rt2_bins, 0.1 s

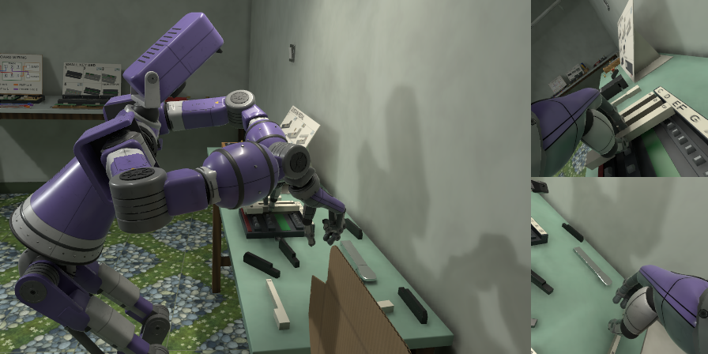R 499 -365 974, 0 -1 -100, 97 25 0, 27, tips 15 26 124, 24 68 125, 6 68 126, -10 40 66. L 471 49 886, 1 23 -97, 2 -97 -23, 9, tips 14 -34 124, 23 -57 125, 6 -58 126, -10 -43 55. Base. Camera 191 -1229 1415, 19 93 -32, 98 -18 5

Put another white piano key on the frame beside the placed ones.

0 128 128 128 128 128 128 184 128 128 128 128 128 128 128 128 128 128 128 128 128 129 127 128 128 128 255 128 128 128 128 128 128 128 128 128 128 128 128 128 128 128
